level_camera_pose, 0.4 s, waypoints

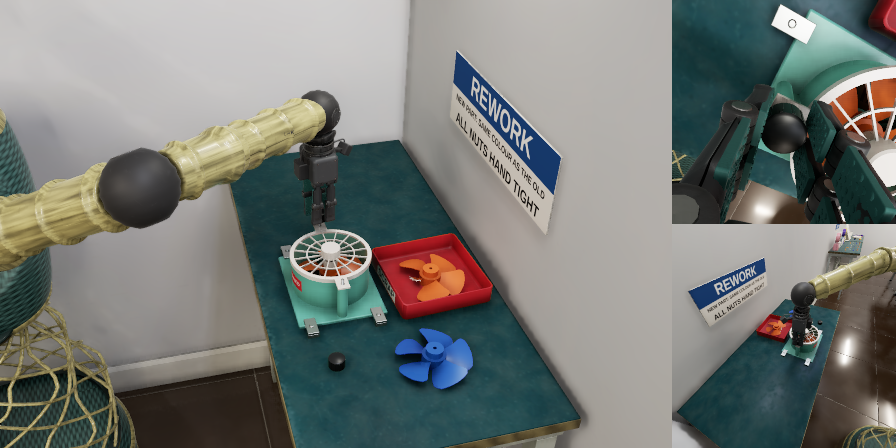R -35 897 1316, 0 100 0, 41 0 -91, 28. Camera 1025, 0 58 82, 100 0 0
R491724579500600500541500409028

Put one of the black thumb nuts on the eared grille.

R491726579500600500538500407023
